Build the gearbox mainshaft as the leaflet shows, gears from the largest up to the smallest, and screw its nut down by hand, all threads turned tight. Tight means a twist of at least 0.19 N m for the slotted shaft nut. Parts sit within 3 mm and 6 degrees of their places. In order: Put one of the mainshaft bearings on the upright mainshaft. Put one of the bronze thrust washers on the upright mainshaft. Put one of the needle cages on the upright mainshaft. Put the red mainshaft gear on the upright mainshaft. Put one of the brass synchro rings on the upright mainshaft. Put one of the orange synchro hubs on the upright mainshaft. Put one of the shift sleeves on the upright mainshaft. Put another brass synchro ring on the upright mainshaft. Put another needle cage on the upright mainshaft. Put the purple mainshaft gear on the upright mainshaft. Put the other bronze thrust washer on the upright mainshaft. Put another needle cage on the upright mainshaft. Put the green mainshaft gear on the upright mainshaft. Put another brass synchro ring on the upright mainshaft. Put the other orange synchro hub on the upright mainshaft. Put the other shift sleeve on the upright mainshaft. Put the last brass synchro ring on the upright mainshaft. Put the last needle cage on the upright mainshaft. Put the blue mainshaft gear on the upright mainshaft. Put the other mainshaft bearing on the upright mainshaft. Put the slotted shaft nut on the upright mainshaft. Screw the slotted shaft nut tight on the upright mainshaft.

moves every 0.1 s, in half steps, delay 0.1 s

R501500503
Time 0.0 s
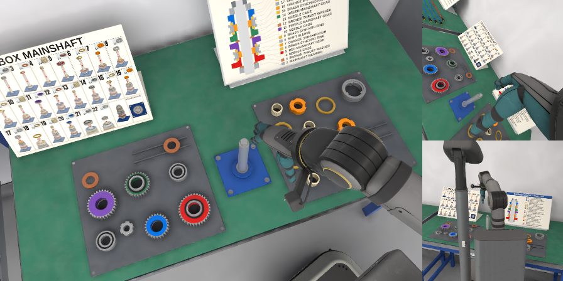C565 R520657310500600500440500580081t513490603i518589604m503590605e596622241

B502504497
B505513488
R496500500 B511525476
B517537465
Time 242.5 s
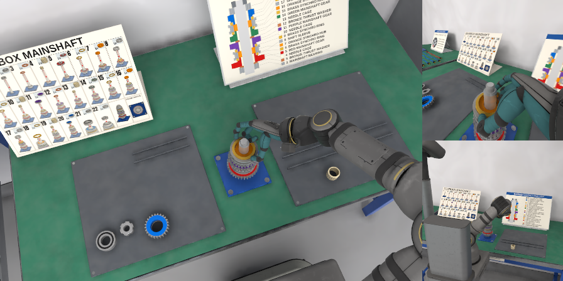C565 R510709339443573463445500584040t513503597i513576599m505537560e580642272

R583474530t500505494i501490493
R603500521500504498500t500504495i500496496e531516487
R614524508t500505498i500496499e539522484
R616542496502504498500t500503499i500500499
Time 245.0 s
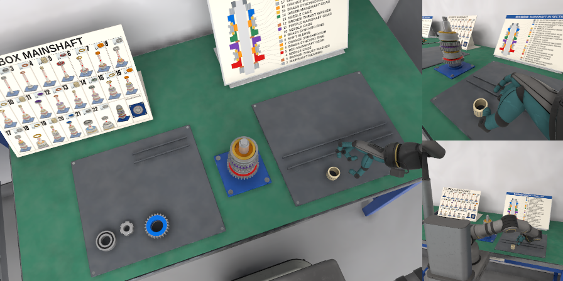C565 R576738335443576470453500588025t513514591i513565592m505537563e601661263

R479530489
R484520491
hold
R496504500
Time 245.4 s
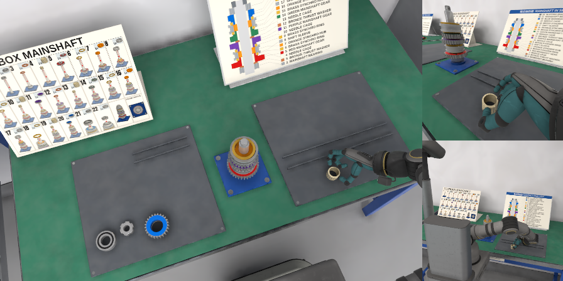C565 R571744333443576470453500588025t513514591i513565592m505537563e602663263

hold
Rt500502500i500497500
Rt501504500i501495500
Ri501495500
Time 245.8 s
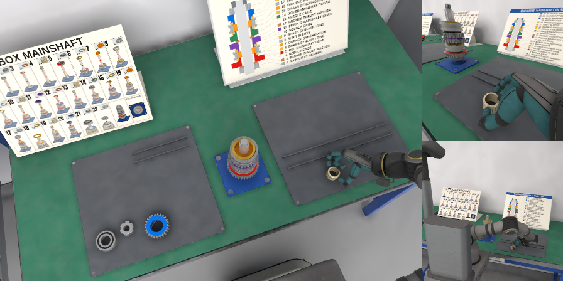C565 R571744332443576470453500588023t513515591i513564592m505537562e602663263

Rt501503500i501494500
Ri500494500
Rt500499500i500499499
Rt499500499i500498498m500500499
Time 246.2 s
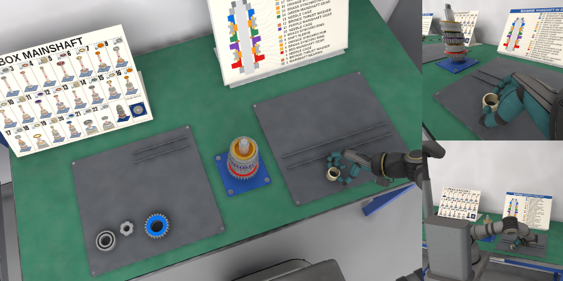C565 R571744332443576470453500588018t514517591i514559592m505537562e602663263

Rt500503499i501496498m500500497
hold
Rt500505499i501495499m500500497
Ri501495499m500500497
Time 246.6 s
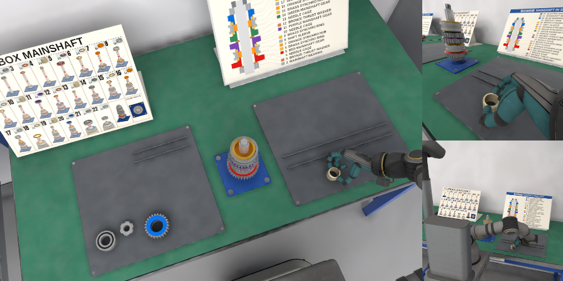C565 R571744332443576470453500588017t514518591i514558591m505537560e602663263

Ri501494499
Rm500500497
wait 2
Rm500500498
hold
R498502500
Rm500501498
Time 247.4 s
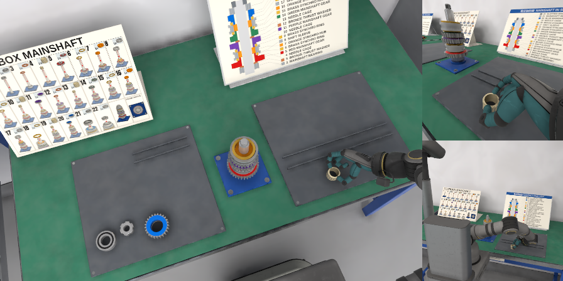C565 R571744332443576470453500588017t514518591i515558592m505537554e602663263

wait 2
R496486502
R490468502
R478450503e491470486
R466440502
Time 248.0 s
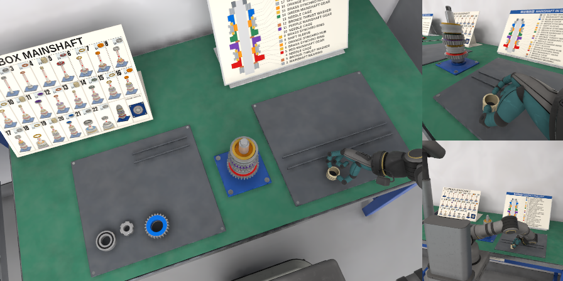C565 R570742333443576470453500588017t514518591i515558592m505538553e601662263

R446428505500498500500
R427420508500496500500
R413416510
R407414509500496502500
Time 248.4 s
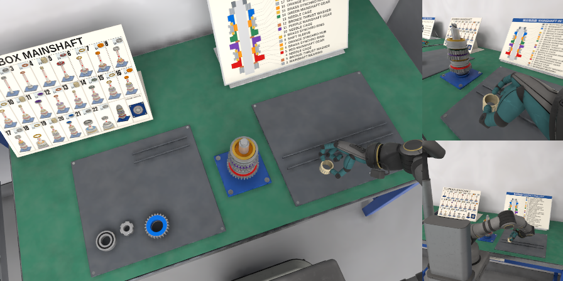C565 R562730333444577469452500588017t514518591i515558592m505538553e597653260

R407412509500496502500
R407412509500494502500
R407414509
R405414509500494502500
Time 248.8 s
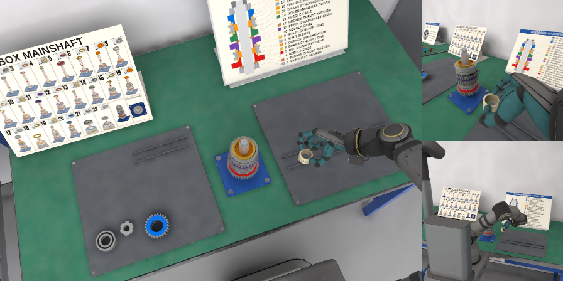C565 R545714335444577468450500587017t514518591i515558592m505538553e589643260

R405414509
R403418509500494502500
R399434509
R395454511500496500500
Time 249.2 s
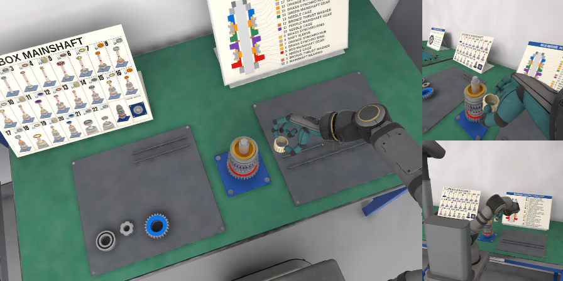C565 R528698337445576466447500585017t514518591i515558592m505538553e580636260

R405476509
R425494508
R456502504500500502500
hold
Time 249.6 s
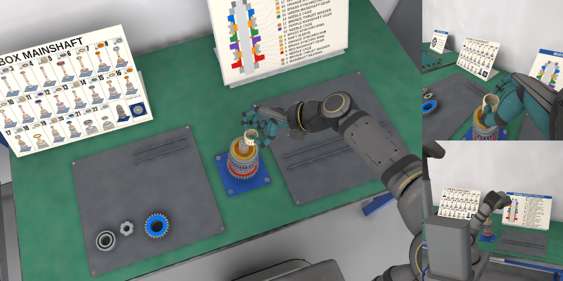C565 R511693338446576465445500584017t514518591i515558592m505538553e574633263

R496500502
hold
hold
hold
hold
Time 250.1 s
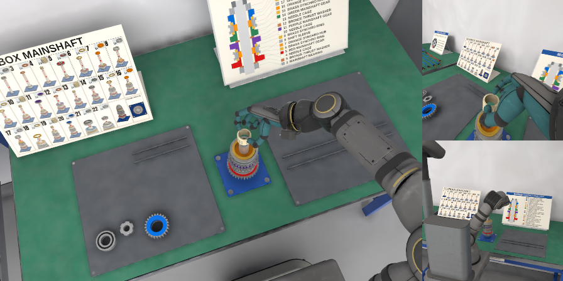C565 R508693338445576465446499584017t514518591i515558592m505538553e573633264

hold
R502500500
hold
R502498502
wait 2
R500500500
R500502500504500502500
R502506498512500507500
R502514498514500509500
